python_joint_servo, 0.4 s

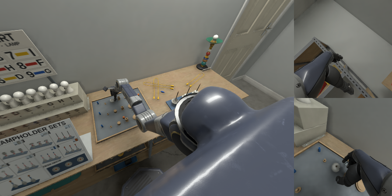R joints 6 44 7 46 10 -53 -1, 692 -240 68, 4 25 -97, 98 -18 -1, 33, tips 15 14 124, 15 79 126, 6 44 74, -10 40 66, -22 40 59. L joints 82 28 -72 134 -39 -82 33, 398 458 392, 34 71 -62, -45 -46 -77, 96, tips 15 12 123, 21 -106 124, 4 -106 125, -13 -107 122, -28 -104 102. Torso joints 609. Base. Head -43 49. Camera 90 -53 716, 47 -45 -76, -69 -73 0
right.servo_j([0.102, 0.765, 0.128, 0.804, 0.181, -0.928, -0.015])
right.gripper.move(0.033)
right.move_thumb(0.015, 0.014, 0.124)
right.move_index(0.015, 0.079, 0.126)
right.move_middle(0.006, 0.044, 0.074)
right.move_ring(-0.010, 0.040, 0.066)
right.move_little(-0.022, 0.040, 0.059)
left.servo_j([1.427, 0.486, -1.265, 2.347, -0.683, -1.437, 0.584])
left.gripper.move(0.096)
left.move_thumb(0.015, 0.012, 0.123)
left.move_index(0.021, -0.106, 0.124)
left.move_middle(0.004, -0.106, 0.125)
left.move_ring(-0.013, -0.107, 0.122)
left.move_little(-0.028, -0.104, 0.102)
torso.move(0.609)
base.move(0.000, 0.000, 0.000)
head.move(-0.757, 0.858)

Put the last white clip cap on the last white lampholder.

right.servo_j([0.073, 0.798, 0.121, 0.726, 0.166, -0.866, 0.011])
right.gripper.move(0.032)
right.move_index(0.015, 0.079, 0.125)
right.move_middle(0.007, 0.044, 0.074)
right.move_ring(-0.010, 0.040, 0.065)
